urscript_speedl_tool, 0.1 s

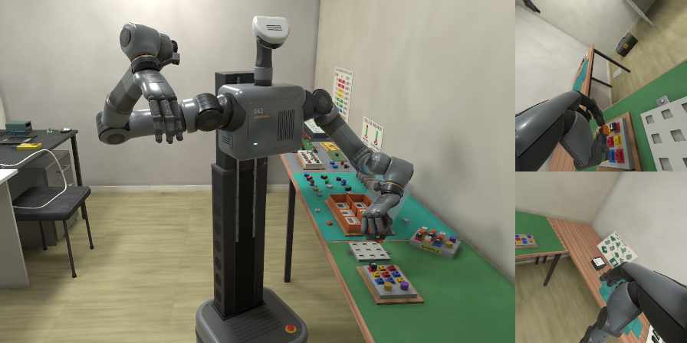R -209 211 861, 0 100 0, 53 0 -85, 96, tips 17 -13 122, 29 106 123, 6 107 125, -18 107 121. L 363 550 966, 14 92 -38, 86 8 50, 4, tips 17 -30 108, 25 -57 109, 6 -44 66, -13 -42 58. Base. Camera 644, 1 34 94, 100 -2 0

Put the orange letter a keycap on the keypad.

speedl(in_tool([0.000, 0.000, 0.000, 0.00, 0.00, 0.00]), a=5) # right
rq_move(0) # right
set_thumb([0.000, 0.000, 0.000]) # right
set_index([0.000, 0.000, 0.000]) # right
set_middle([0.000, 0.000, 0.000]) # right
set_ring([0.000, 0.000, 0.000]) # right
speedl(in_tool([0.000, 0.000, 0.000, 0.00, 0.00, 0.00]), a=5) # left
rq_move(255) # left
set_thumb([0.000, 0.000, 0.000]) # left
set_index([0.000, 0.000, 0.000]) # left
set_middle([0.000, 0.000, 0.000]) # left
set_ring([0.000, 0.000, 0.000]) # left
set_base([0.065, -0.001, -0.20])
